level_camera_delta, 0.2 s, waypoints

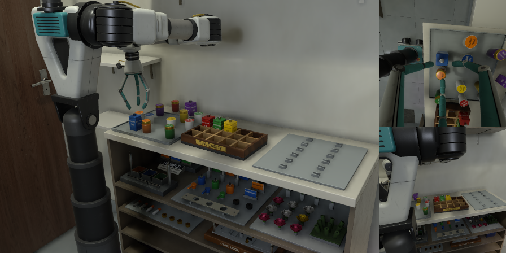R -253 481 1543, 0 100 0, 88 0 48, 56, tips 0 -34 199, 30 17 199, -30 17 199. Base. Camera 604, -2 36 93, 100 4 0

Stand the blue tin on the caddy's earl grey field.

R485509505501500501501t500500500i499500500m500500500 B500500500
